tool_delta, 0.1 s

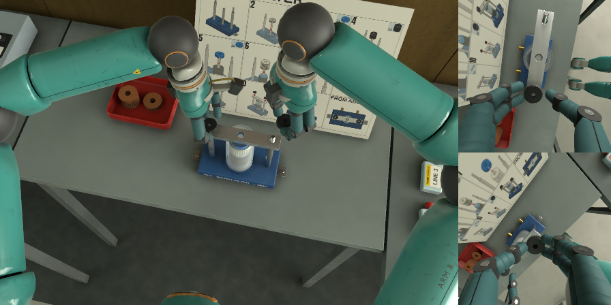R 99 678 368, 0 100 1, 53 0 -85, 20, tips 0 -19 145, 12 18 146, -12 17 146. L -37 734 388, 18 98 -4, -10 -3 -99, 34, tips 0 26 145, 12 -26 147, -12 -25 146. Base. Camera 905, 0 91 41, 100 0 0

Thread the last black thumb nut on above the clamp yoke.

R488494499500499487485t500516493i500487495m500487495 L500500499498503448499t500499500i500500500m500500500 B500500500
